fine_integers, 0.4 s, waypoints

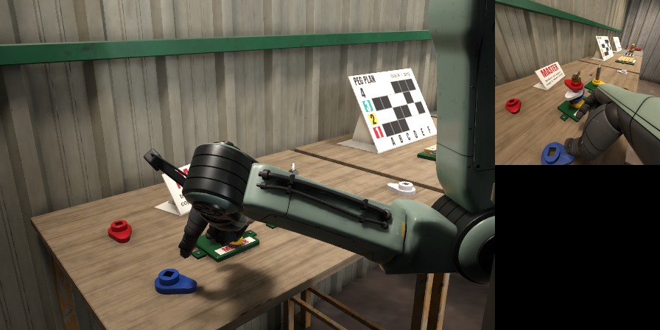R 369 214 87, 48 26 -84, 52 -85 3, 30, tips 20 23 149, 19 90 150, 8 53 89, -13 48 79. Base. Camera -238 414 427, 86 -42 -31, -44 -90 -3
36917,21421,8681,-27838,-7976,-8381,2960,1983,2252,14854,1945,8967,15028,823,5277,8900,-1339,4833,7930,0,0,0

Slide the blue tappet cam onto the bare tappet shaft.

34821,24713,6226,-27598,-8311,-8232,2981,1991,2297,14851,1936,8936,15028,821,5287,8922,-1386,4865,7878,8,0,-1
